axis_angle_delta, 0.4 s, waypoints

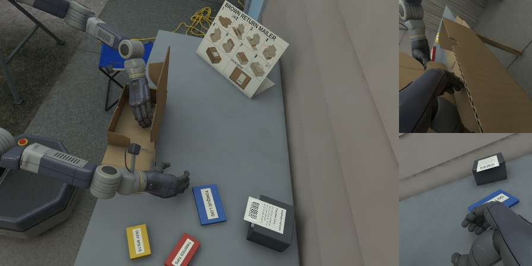R 781 -193 871, 28 79 -55, 94 -34 0, 48, tips 15 15 125, 21 78 125, 4 78 125, -12 79 122, -28 81 109. L 633 39 834, 46 -3 -89, -1 100 -4, 89, tips 9 6 124, 16 -98 125, 4 -98 125, -12 -98 122, -28 -99 105. Base. Camera 793 -675 1663, 4 63 -77, 98 12 15

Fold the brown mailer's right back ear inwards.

right position: -1.3 2.7 -0.6; rotation: -0.70 0.34 -0.63 0.3; gripper: 4.8; thumb: 0.0 0.0 0.0; index: 0.0 0.1 0.0; middle: 0.0 0.0 0.0; ring: 0.0 0.0 0.0
left position: -0.2 0.1 -1.4; rotation: 0.55 0.77 -0.31 1.4; gripper: 8.7; thumb: 0.6 -0.1 0.1; index: 0.5 0.2 0.1; middle: 0.0 0.0 0.0; ring: 0.0 0.0 0.0; little: 0.0 0.1 0.0
base: 0.0 0.0 0.0
